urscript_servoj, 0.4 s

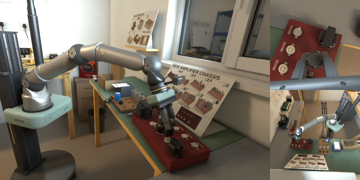R joints 3 56 -16 41 4 55 19, 828 -152 123, 44 -24 -87, -47 -88 0, 28. Torso joints 368. Base. Camera 818 -646 411, -24 91 -33, 96 28 6
servoj([0.0446, 0.9810, -0.2783, 0.7231, 0.0704, 0.9576, 0.3236])
rq_move(191)
set_torso([0.368])
set_base([0.000, 0.000, 0.0000])

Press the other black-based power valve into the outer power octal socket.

servoj([0.0431, 0.9844, -0.2779, 0.7428, 0.0703, 0.9338, 0.3251])
rq_move(255)
set_base([0.000, 0.000, -0.0003])
